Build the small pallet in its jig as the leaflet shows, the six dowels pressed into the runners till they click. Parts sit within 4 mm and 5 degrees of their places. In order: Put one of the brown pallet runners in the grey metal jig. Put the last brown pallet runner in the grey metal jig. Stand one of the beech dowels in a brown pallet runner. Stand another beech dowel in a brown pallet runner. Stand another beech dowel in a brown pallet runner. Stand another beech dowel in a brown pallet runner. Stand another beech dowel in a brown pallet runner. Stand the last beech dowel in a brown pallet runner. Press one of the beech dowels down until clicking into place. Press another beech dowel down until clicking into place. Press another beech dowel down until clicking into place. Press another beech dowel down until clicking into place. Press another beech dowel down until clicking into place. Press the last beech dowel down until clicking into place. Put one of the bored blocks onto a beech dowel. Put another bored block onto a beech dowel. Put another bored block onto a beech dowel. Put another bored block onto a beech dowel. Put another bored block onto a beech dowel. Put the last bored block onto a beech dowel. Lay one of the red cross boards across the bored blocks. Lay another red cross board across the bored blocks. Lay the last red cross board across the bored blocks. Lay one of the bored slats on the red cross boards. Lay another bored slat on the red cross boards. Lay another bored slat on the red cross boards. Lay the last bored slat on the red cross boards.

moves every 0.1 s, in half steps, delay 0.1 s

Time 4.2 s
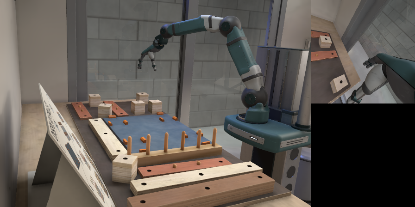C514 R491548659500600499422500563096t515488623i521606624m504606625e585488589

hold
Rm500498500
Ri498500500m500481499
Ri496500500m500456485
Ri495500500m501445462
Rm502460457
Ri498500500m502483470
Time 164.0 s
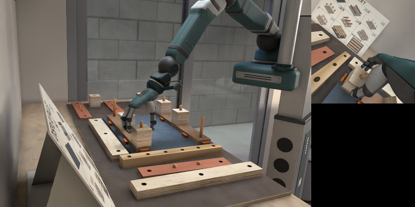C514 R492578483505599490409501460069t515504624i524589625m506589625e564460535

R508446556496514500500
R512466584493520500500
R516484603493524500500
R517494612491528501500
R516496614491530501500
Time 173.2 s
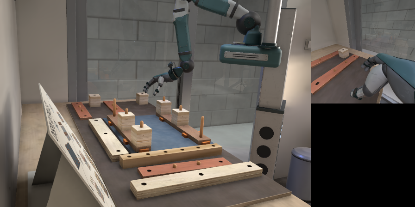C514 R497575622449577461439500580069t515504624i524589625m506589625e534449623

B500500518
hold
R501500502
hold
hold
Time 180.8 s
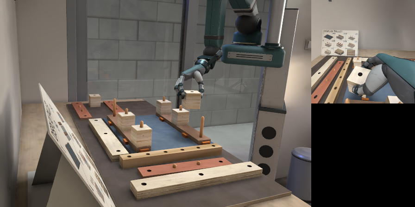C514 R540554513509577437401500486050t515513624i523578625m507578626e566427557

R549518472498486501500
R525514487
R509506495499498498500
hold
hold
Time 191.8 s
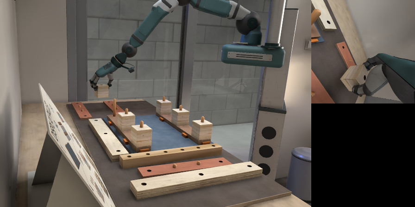C514 R437568602479591535414499449050t516513624i523579625m507578625e530454604

R549458409502484499500
R549458409501482497500
R549458409499484498500
R548460407499484498500
R549470409500482500500
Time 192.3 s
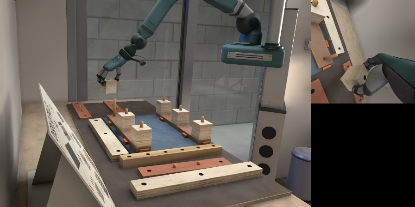C514 R450557579474591532422500437050t516513624i523579625m507578625e537440594

R548484414500482500500
R536504433499488498500
R522518456499492498500
R510516478
R505506490
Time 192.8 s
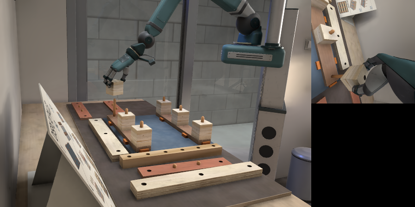C514 R459556562471591529430500429050t516513624i523579625m507578625e542435585

hold
hold
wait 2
R501510502501498502500
R499520503
R499526503503498501500
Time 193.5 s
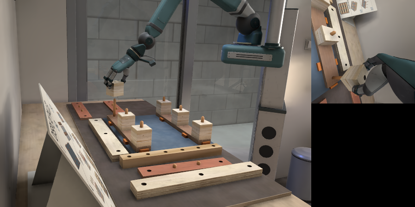C514 R459557561470591529430500428050t516513624i523579625m507578625e542436585

R498524501
R502530499
R500538500
R500548500
R498554501
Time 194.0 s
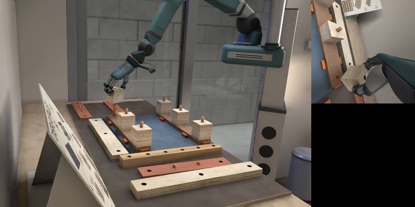C514 R459565562470591530431501428050t516513624i523579625m507578625e538442584

R500558500
R500556500
R502548499
R500534500497504499500
R500516500491510494500
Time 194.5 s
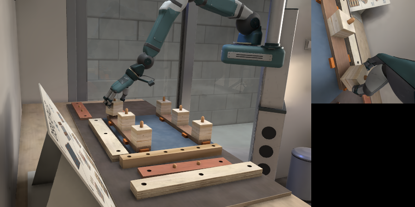C514 R459579562470591530431501428050t516513624i523579625m507578625e534453582

R497504502488516488500
R497500502484522486500
R497500502483524487500
R498500504483526487500
R498500504483526487500
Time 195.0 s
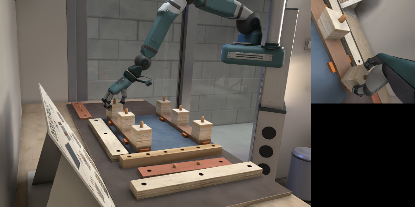C514 R458581562482596523421500439050t515513624i523578625m507578625e533455583

R498500504484526489500
R498502504485524491500
R499502503487518494500
R501502502491512496500
R501500502496506498500
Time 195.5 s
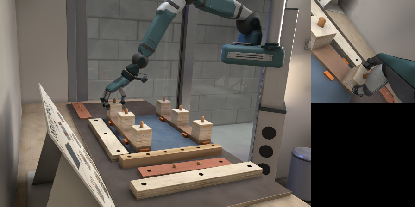C514 R458581562495599512410500457050t515513624i523578625m507578625e533455584

hold
R499502498
hold
hold
Rt502512499i500495500m499494499
